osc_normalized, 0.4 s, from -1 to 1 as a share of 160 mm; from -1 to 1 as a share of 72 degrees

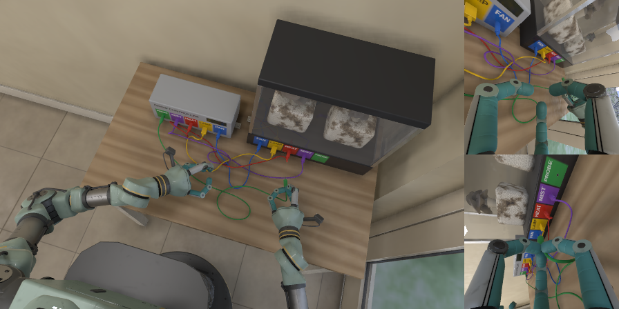R 513 -290 101, 93 21 -32, -36 24 -90, 2, tips 0 -9 132, 8 3 133, -8 4 133. L 480 -45 146, 61 -67 -43, 31 -30 90, 28, tips 0 22 133, 19 -11 132, -20 -11 133. Base. Camera 184 -168 1101, 36 7 -93, 28 -96 4

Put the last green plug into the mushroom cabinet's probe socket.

[0.316, -0.417, -0.195, -0.160, -0.090, -0.068, 0.93, 0.000, 0.028, -0.020, -0.035, -0.021, -0.041, 0.032, -0.016, -0.036, 0.102, 0.607, -0.043, 0.018, 0.009, 0.320, 0.60, 0.000, 0.000, 0.000, 0.000, 0.000, 0.000, 0.000, 0.000, 0.000, 0.000, 0.000, 0.000]
